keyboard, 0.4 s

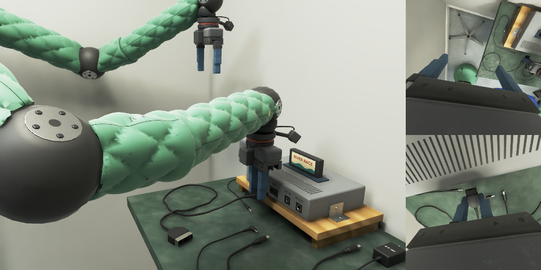R 131 335 715, 0 100 0, 41 0 -91, 25. L 18 66 1054, 0 100 0, 41 0 -91, 110. Camera 410, 0 26 96, 100 0 0

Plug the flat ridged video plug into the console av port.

R> d12 w3 x25
